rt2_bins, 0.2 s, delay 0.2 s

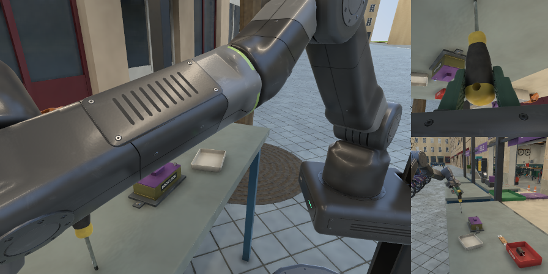R 608 384 178, 25 -58 -77, 92 40 0, 33. Base. Camera 364 643 404, 16 -91 -38, -99 -17 0

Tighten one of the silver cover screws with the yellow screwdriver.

0 128 128 127 149 137 128 255 128 128 128
